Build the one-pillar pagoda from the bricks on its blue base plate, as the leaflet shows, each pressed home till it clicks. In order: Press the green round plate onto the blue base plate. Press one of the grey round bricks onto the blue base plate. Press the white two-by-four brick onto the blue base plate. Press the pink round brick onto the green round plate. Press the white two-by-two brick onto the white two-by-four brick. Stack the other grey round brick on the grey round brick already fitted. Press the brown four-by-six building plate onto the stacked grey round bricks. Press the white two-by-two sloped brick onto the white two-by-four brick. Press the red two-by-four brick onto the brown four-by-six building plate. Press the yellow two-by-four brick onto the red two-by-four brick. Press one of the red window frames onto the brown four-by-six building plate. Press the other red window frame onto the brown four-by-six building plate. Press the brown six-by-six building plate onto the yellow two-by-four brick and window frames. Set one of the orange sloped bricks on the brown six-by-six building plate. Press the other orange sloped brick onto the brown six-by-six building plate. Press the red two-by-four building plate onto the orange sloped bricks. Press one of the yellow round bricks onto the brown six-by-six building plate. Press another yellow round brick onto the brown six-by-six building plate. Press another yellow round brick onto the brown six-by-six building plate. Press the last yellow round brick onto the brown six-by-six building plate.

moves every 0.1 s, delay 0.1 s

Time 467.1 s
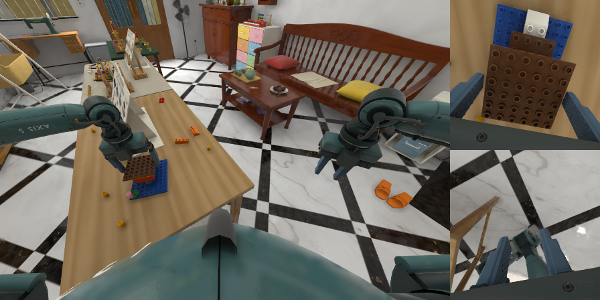C546 R581591315500600500590500455038e635533262 L433602331502600500597498525103e382533278 E499546

hold
L500494500
L500489500500500501500
L500487501
L500489500
L500493501500500501500
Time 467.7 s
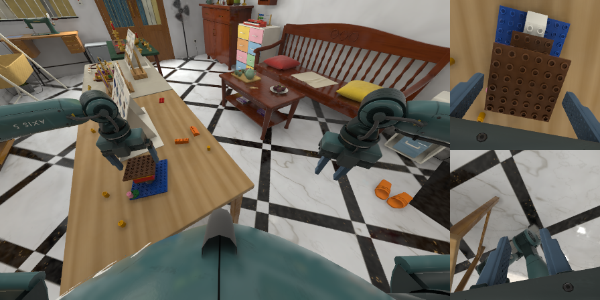C546 R581591315500600500590500455038e635533262 L433598332501600500597499525103e382532278 E499546

L500498500
hold
L500501500499500500460
L500500500500500500460
L500500500500500500460
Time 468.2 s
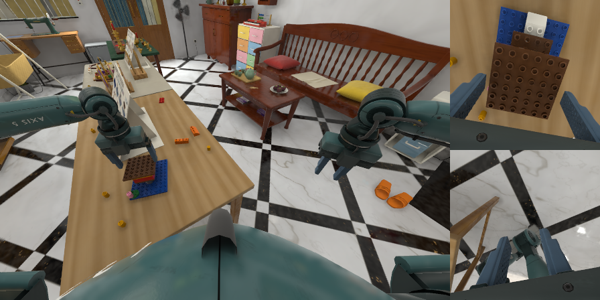C546 R581591314500600500590500456038e635533262 L433597332500600500597500525089e382531278 E499546

L500500500500500500460
L500500500500500500460
L500500500500500500467
hold
hold
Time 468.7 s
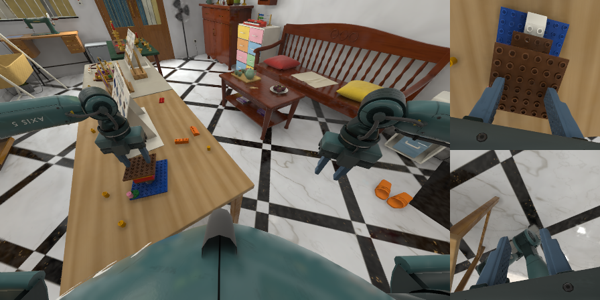C546 R581591315500600500590500456038e635533262 L433597332500600500597500525044e382531278 E499546

hold
hold
L500501500
L500504500
L500508500
L500512500e501501502
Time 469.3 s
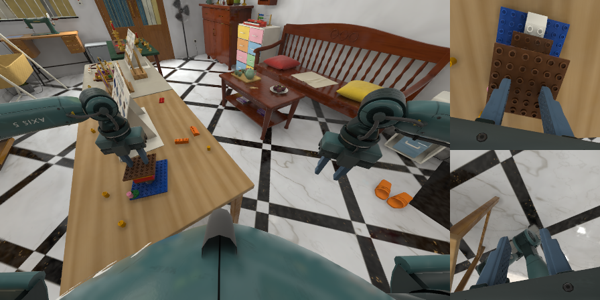C546 R581591315500600500590500456038e635533262 L433598332500600500597500525038e382532278 E499546

L500514500e501502502
L500518500e500504501
L500522499e500506501
L500513500
L499505499
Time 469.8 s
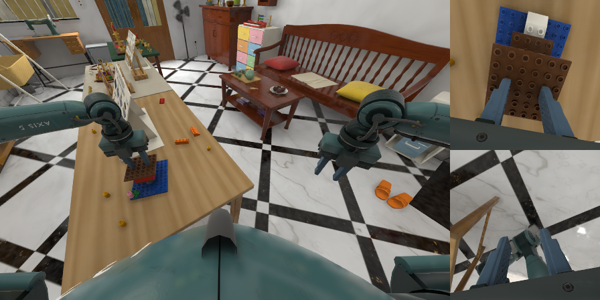C546 R581592315500600500590500456038e634533263 L433600332499600501597501525038e382532280 E499546

L499503500
L500501500
L500501500
hold
hold
L500492500500497499500
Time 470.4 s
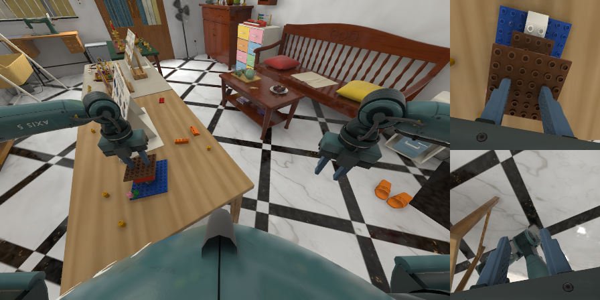C546 R581591315500600500590500456038e635533263 L433600332500600500597500525038e382532278 E499546

L501483500500493499540
L503479503500488500540
L506482505500484500540
L510485508500481500537
L513489509500481500500
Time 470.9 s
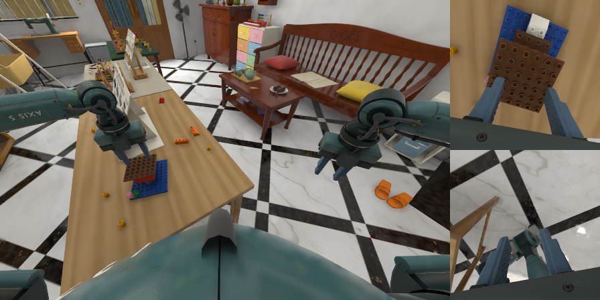C546 R581591315500600500590500455038e635533262 L435592333500600500590500543062e384529280 E499546

L515493511500481500500
L515496512500481500500
L516499512500481500500e513493515
L516501512500482499500
L516502512500482499500
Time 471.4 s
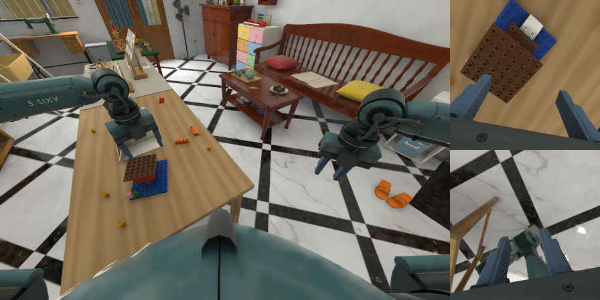C546 R581591314500600500590500455038e635533262 L443589339500600500571500571085e390526287 E499546

L515504512500481500500
L515505512500481500500
L515505512500481500500
L515506511500482500500
L515507511500482500500
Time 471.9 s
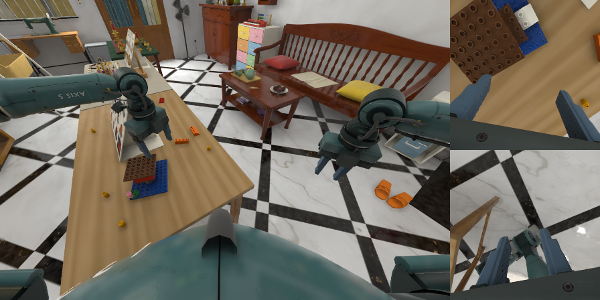C546 R581591315500600500590500456038e635533262 L451591345500600500543500590085e397527295 E499546

L515508511500482500500
L514509511501481500500
L514510510501481500500
L513511510500481499500
L513511510500482499500
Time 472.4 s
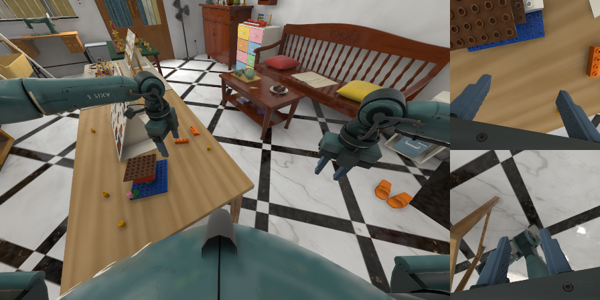C546 R581591315500600500590500456038e635533262 L458596350500600500511500599085e405529301 E499546

L513512510500482500500
L512513509500481500500
L511514509500481500500
L510515508500482500500
L510516507500482500500e512503506
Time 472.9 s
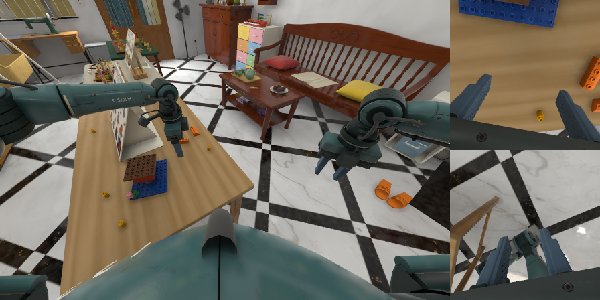C546 R581591315500600500590500456038e635533262 L464602355500600500480500598085e411532304 E499546

L508516506500481500500e512503506
L507517505501482500500e508507504
L505519503500486500500
L503518502500491500500
L501512501500495500500
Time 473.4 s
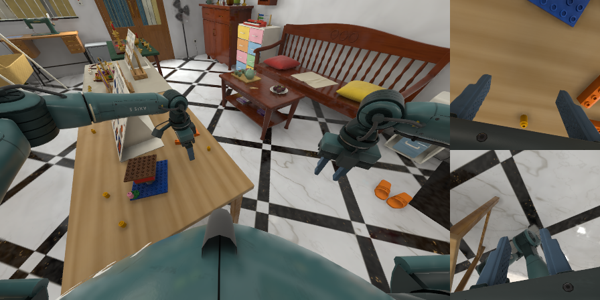C546 R581592315500600500590500455038e635533263 L468613357500600500449500586085e417538308 E499546

hold
hold
L500500500
hold
B501498499
B503494498
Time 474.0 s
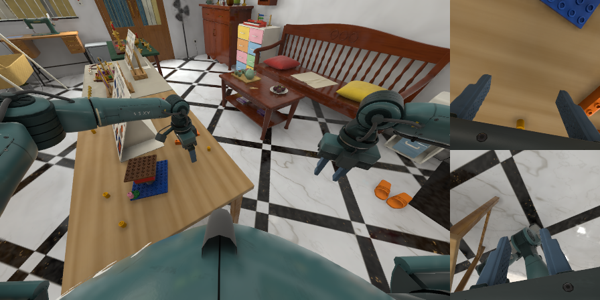C546 R581592315500600500590500456038e635533263 L468615358500600500447500585085e417538308 E499546

B506490496
B509486495
B511482493
B513478492
B516474490
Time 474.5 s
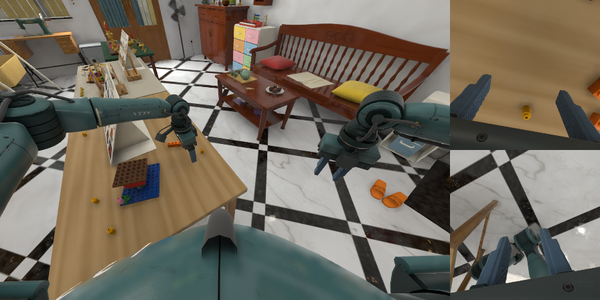C546 R581592315501600500590500455038e634533262 L468615358500600500447500585085e416538307 E499546

B518471489
B519468488
B520466488
B521464487
B522462486
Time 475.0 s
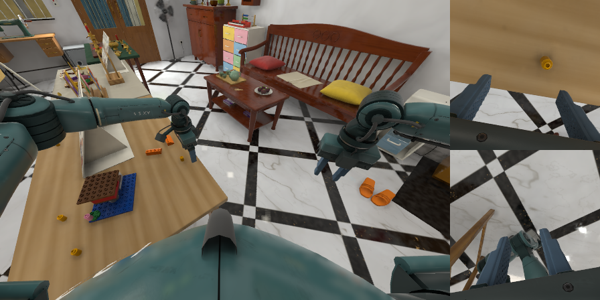C546 R581592315500600500590500456038e635533263 L468615358500600500447500585085e417538308 E499546

B523461485
B524460484
B524460484
B524459485
B523460486
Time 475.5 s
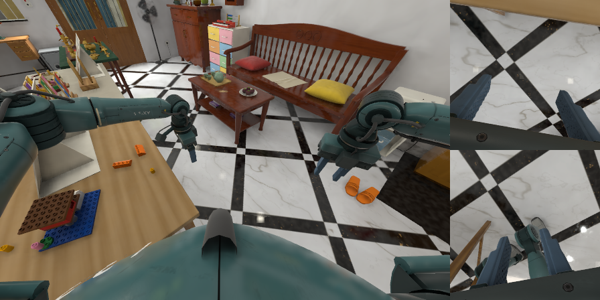C546 R581592314500600500590500455038e635533262 L468615358500600500447500585085e417538308 E499546

B523461486
B522463486
B521465486
B520467487
B518470488
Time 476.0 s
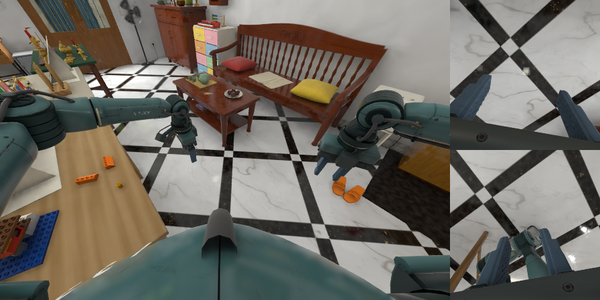C546 R581592315500600500590500456038e635533262 L468615358500600500447500585085e417538308 E499546

B516473490
B514476491
B512479492
B510483494
B508488495
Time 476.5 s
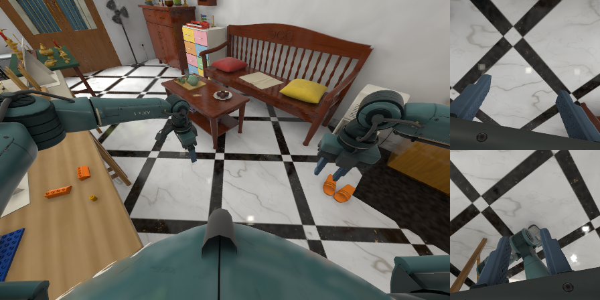C546 R581592314500600500590500455038e634533262 L468615358499600500447500585085e416538307 E499546

B505492497
B503496498
B502498502
B504498508
B508495516
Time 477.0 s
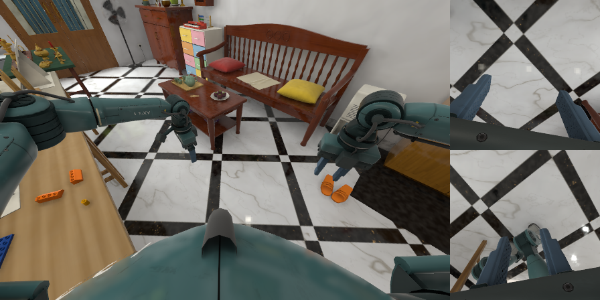C546 R581592315500600500590500456038e635533263 L468615358500600500447500585085e417538308 E499546

B513492524
B518490532
B522488539
B525486546
B529484552
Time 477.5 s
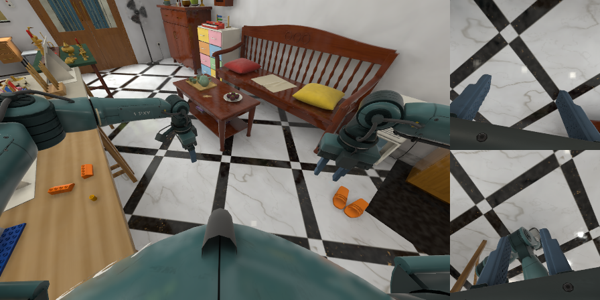C546 R581592315500600500590500456038e635533259 L468615358500600500447500585085e418538308 E499546

B532483559
B536481564
B539480569
B541479574
B543478578
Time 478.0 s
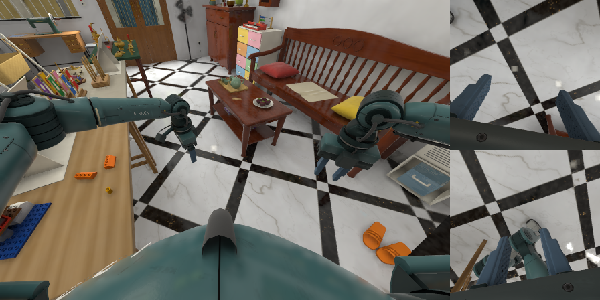C546 R581592315500600500590500455038e635533263 L468615358500600500447500585085e417538308 E499546

B545477581
B547476584
B548476586
B549476587
B549476588
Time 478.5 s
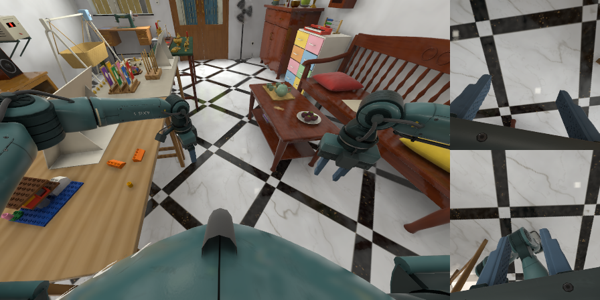C546 R581592315500600500590500456038e635533263 L468615358500600500447500585085e417538308 E499546

B549475588
B549475587
B548476585
B547477583
B545478580
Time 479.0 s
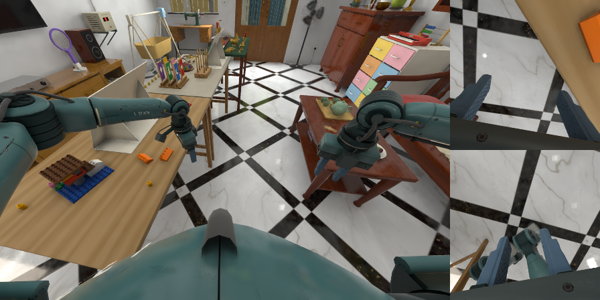C546 R581592314500600500590500456038e634533256 L468615358500600500447500585085e418538308 E499546

B542478576
B540479572
B537480567
B534482562
B531484556
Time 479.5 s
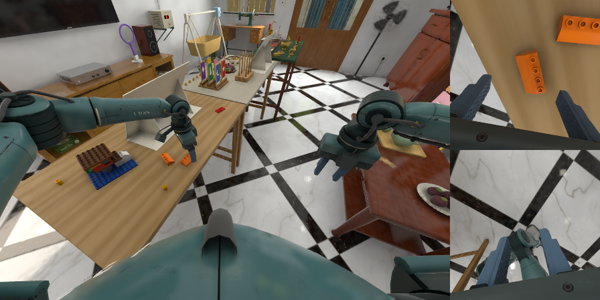C546 R581592314500600500590500456038e634533258 L468615358500600500447500585085e418538308 E499546

B528486550
B524487543
B519489536
B515491529
B511493521
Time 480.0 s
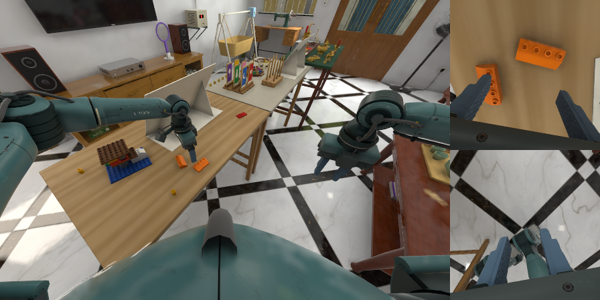C546 R581592315500600500590500456038e635533263 L468615358500600500447500585085e417538308 E499546

B507496513
hold
hold
hold
hold
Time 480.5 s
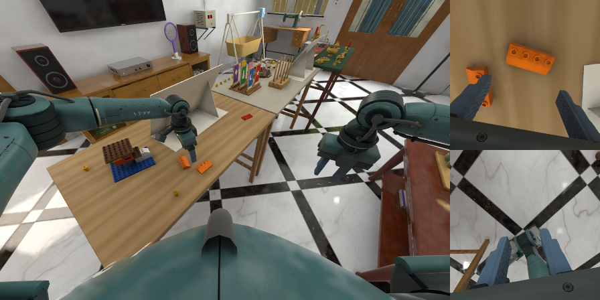C546 R581592315500600500590500456038e635533263 L468615358500600500447500585085e417538308 E499546

hold
hold
L494500500500499500500
L489500500
L491500500
hold
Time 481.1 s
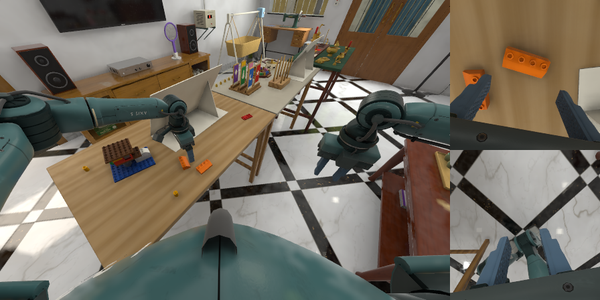C546 R581592315500600500590500456038e635533262 L465615358500600500446500584085e415538307 E499546

L500500500
hold
L499501499
L495505494500503500500
L491510489500506500500
L491516490500506499500
L495520494500504500500
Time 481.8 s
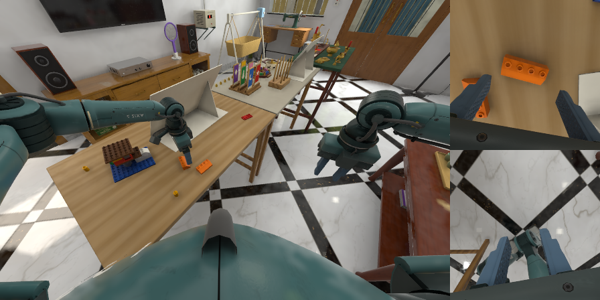C546 R581592315500600500590500456038e635533263 L463617355500600500451500587085e412539305 E499546

L498519497500502500500
L500514499
hold
L500502500
hold
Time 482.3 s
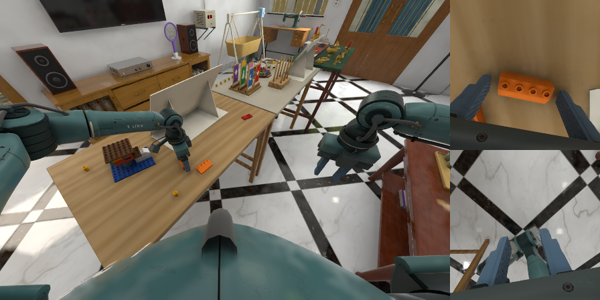C546 R581592315500600500590500455038e635533262 L462624354500600500453500588085e412542305 E499546

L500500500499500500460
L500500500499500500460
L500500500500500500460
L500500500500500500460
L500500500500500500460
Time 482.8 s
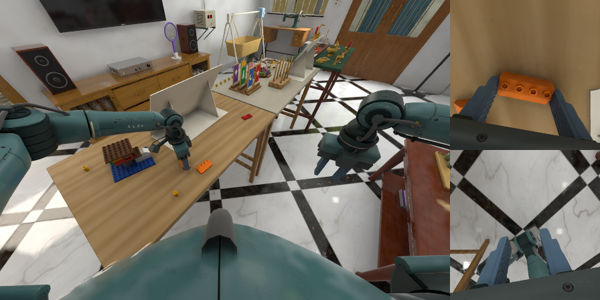C546 R581592315500600500590500456038e635533263 L462624354500600499453501588063e412542305 E499546

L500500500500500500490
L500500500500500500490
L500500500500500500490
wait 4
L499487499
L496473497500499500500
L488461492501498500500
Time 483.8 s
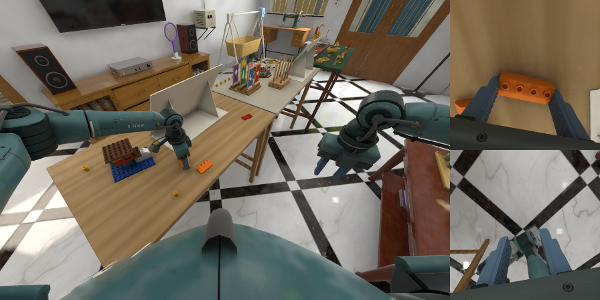C546 R581592314500600500590500456038e635533262 L462621353500600500453500588063e411540304 E499546

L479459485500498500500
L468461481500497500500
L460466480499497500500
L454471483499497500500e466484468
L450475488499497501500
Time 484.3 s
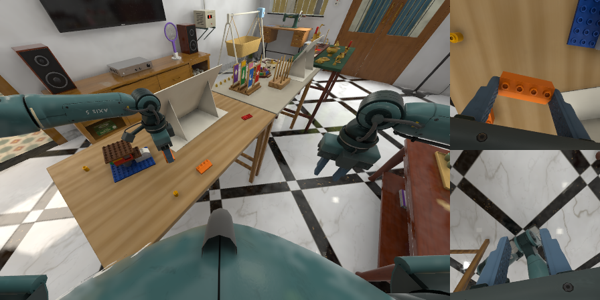C546 R581592315500600500590500456038e635533263 L449603347500600501450500586063e397532295 E499546

L447478496500497501500
L446481503500497500500
L446485512500497500500
L449490519500497501500
L456497524500498501500
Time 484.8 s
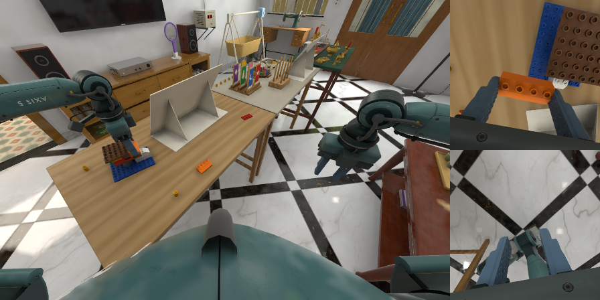C546 R581592315500600500590500455038e635533263 L420591347501600500445500583063e385528281 E499546

L464505523500498501500
L476512518
L487516511
L495511505
L499505502
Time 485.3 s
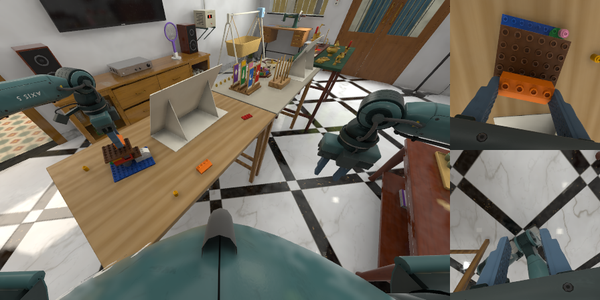C546 R581592314500600500590500455038e635533262 L406595356500600500443500582063e387531284 E499546

hold
hold
L501504498500499500500
L501508497
L500508497
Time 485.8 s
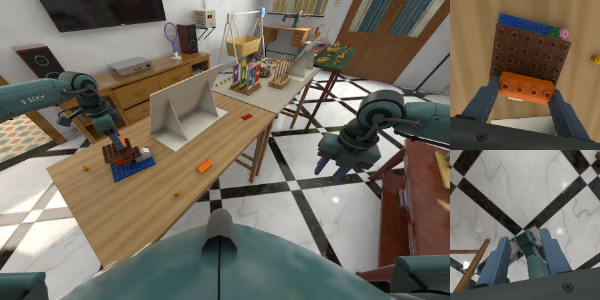C546 R581592315500600500590500455038e635533262 L406597356500600500442500582063e387531284 E499546

L499505498500500499500
L499504498
L499504499
L500505500e501497501
L500508500e501499501
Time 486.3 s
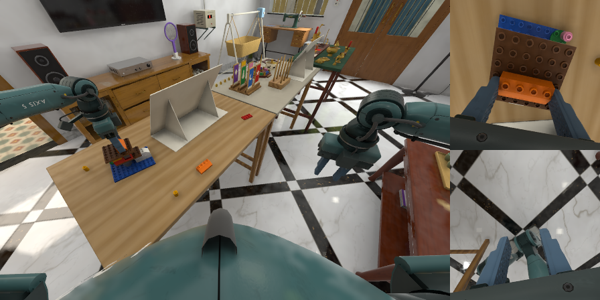C546 R581592315500600500590500456038e635533263 L406599355501600500442500581063e386532284 E499546

L500512500
L500514500
L500515500
L500512500
L500509500
L500505500
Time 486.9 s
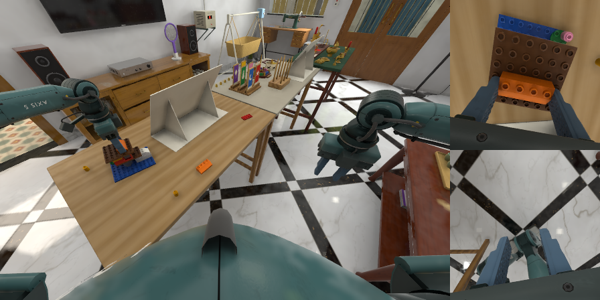C546 R581592315500600500590500456038e634533263 L406600356500600501442500581063e386532285 E499546

L500502500
L500499500
hold
hold
hold
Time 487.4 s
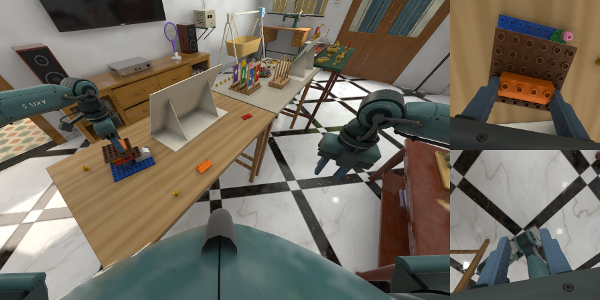C546 R581592315500600500590500456038e635533262 L406600355500600500442500581063e386532284 E499546

hold
L500500500
L500501500500500500510
L500501500500500500508
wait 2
L500498500
L500487500
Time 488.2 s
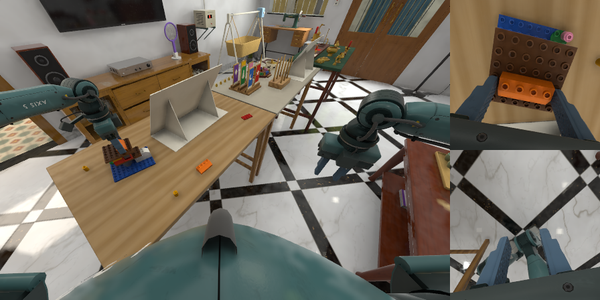C546 R581592315500600500590500455038e635533262 L406600355501600500442500581071e386532284 E499546

L501475499500499500515
L505468496500492500500
L511468493499484500500
L519474488499480500500
L525482484500480500500
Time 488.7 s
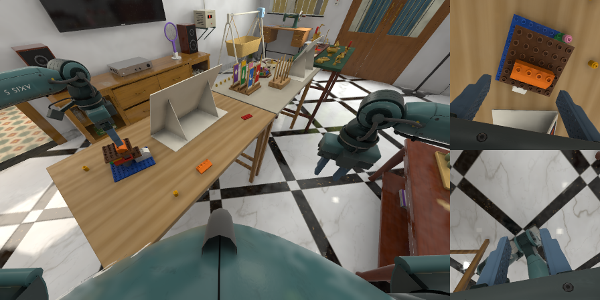C546 R581592314500600500590500455038e635533262 L410586352500600500428500569086e385527282 E499546

L530491483500481500500
L532495484500480500500
L534499486499480500500e503494503
L535502488500480499500e505492505
L536505490500480499500e507494508
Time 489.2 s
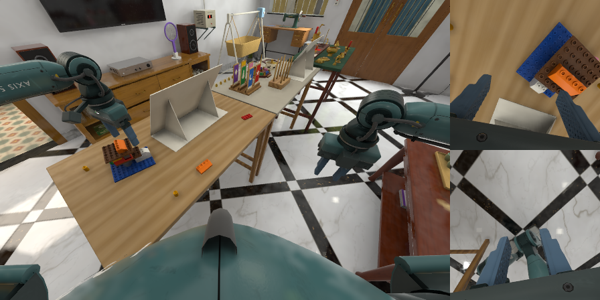C546 R581592315500600500590500455038e635533263 L425583345500600500410500543086e385525281 E499546

L536506491499480499500e509497511
L536506494499480500500e512499515
L536508496500480500500e514498516
L536509498500480500500e516500518
L536510499500480499500e518501519
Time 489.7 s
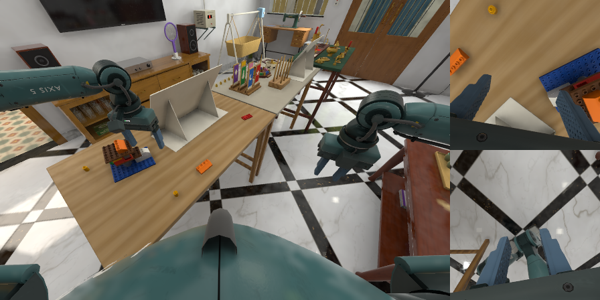C546 R581592314500600500590500456038e635533263 L443587341500600500400500509086e391523287 E499546

L536511502500480499500e520502520
L535512504500480499500e522501520
L534513506500480500500
L533514507500480500500
L532516509500480500500
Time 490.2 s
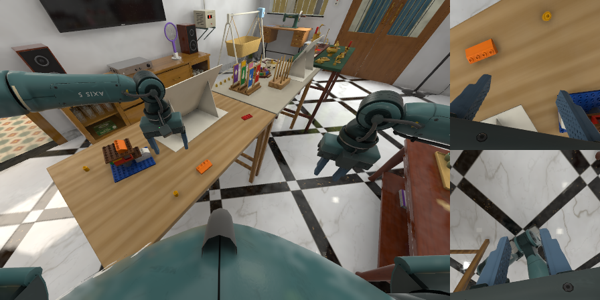C546 R581592315500600500590500456038e635533263 L463594343500600500405500470086e404524300 E499546

L531518510500480499500
L529520511500480499500
L526523511500480500500
L522526511500481500500
L518528510500482500500
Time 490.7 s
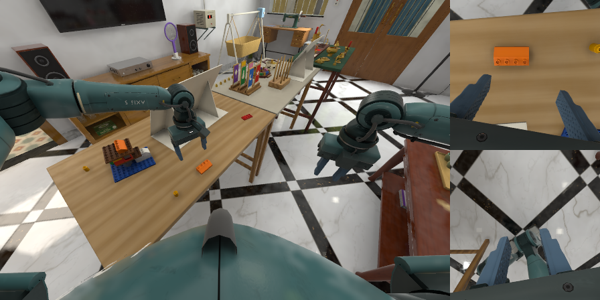C546 R581592315500600500590500456038e635533263 L477604348500600500419499441086e416528306 E499546

L512528506500486500500
L506524503501491500500
L502514501501496500500
L500505501
hold
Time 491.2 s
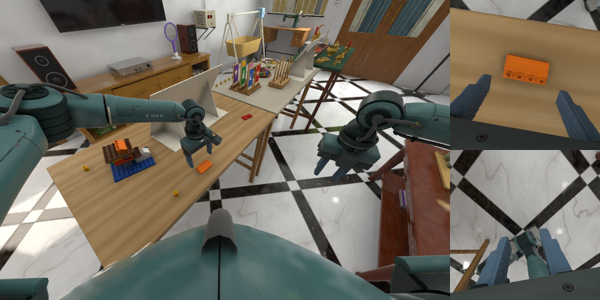C546 R581592315500600500590500456038e635533263 L481615350500600500431500427086e423535310 E499546

hold
L505505496500499499500
L509511492500498499500
L508517492
L504519496
L501517499
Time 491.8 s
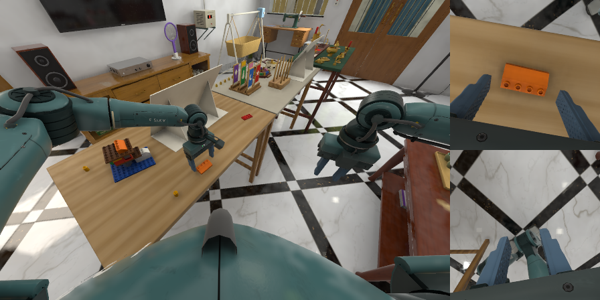C546 R581592315500600500590500455038e635533263 L484620348500600500433500426086e425539310 E499546

L500513500
L500507501e503501501
hold
hold
L500499500500500500460
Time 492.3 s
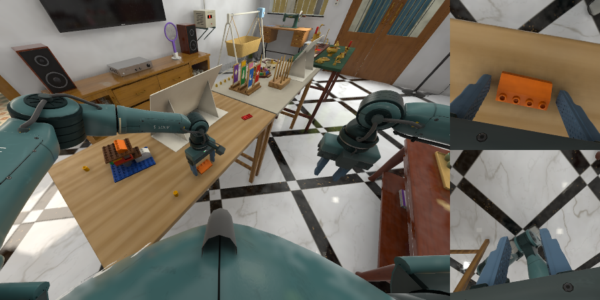C546 R581592314500600500590500455038e635533262 L484624348500600500433500426086e426540311 E499546

L500500500500500500460
L500500500500500500460
L500500500500500500460
L500500500500500500460
L500500500500500500490
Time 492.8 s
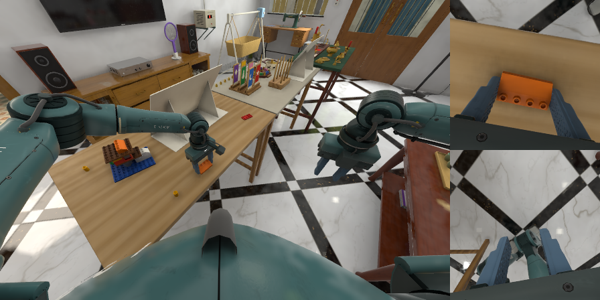C546 R581592315500600500590500455038e635533262 L484624348500600500433500426063e426540311 E499546

L500500500500500500490
L500500500500500500490
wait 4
L497489498500503500500
L492478495500508500500
L483473491500513500500
L476476488499517500500
L471479487499519500500
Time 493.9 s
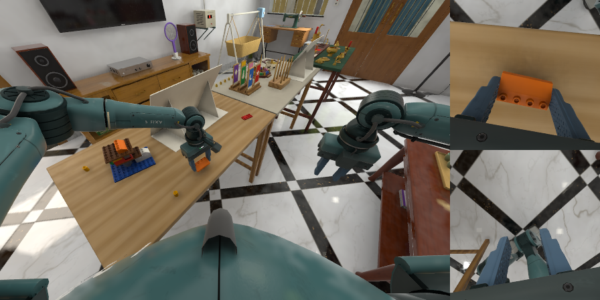C546 R581592315500600500590500456038e635533263 L479616345500600500423501436063e418534308 E499546

L469481487500520500500
L468482488500520500500
L467483489500519500500
L466483491500519500500
L466484492500519501500
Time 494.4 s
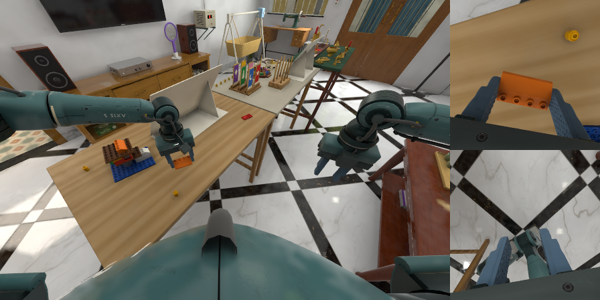C546 R581592315500600500590500456038e635533262 L464607340501600500407501463063e404530300 E499546

L466484494500519501500e477491479
L465484495500519500500
L464485496500520500500
L464485498500520500500
L464486500500519501500
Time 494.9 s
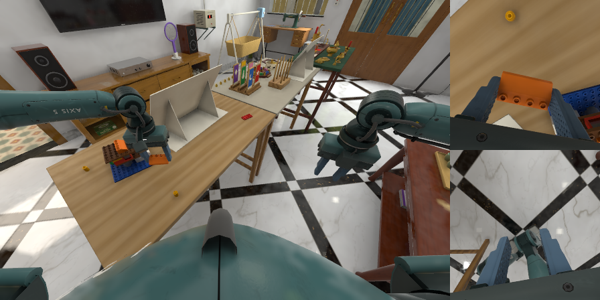C546 R581592315500600500590500455038e635533262 L446599337501600500400501497063e391526289 E499546

L464486501500519501500
L464487503500520500500
L464487504500520500500
L464488506501519500500
L464489507501519501500e493498488
